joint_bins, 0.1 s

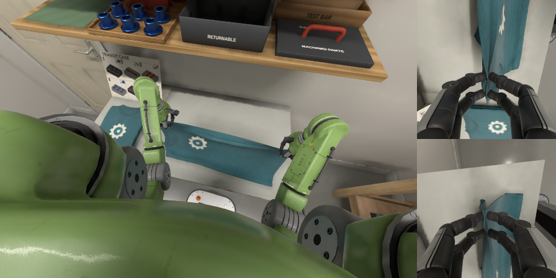R joints 13 -36 76 80 121 149 -73, 422 -269 219, 12 0 -99, -99 0 -12, 1, tips 18 -10 144, 18 7 143, -18 8 144, -18 -8 144. L joints 23 -30 73 78 67 -152 42, 422 326 218, 12 -1 -99, -99 0 -12, 1, tips 18 10 144, 18 -7 143, -18 -9 144, -18 9 144. Torso joints 804. Base. Camera 92 17 830, 43 12 -90, 27 -96 0

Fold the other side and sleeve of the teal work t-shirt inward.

128 128 128 128 128 128 128 0 128 128 128 128 128 128 128 128 128 128 128 128 128 128 128 128 128 128 128 0 128 128 128 128 128 128 128 128 128 128 128 128 128 128 128 128
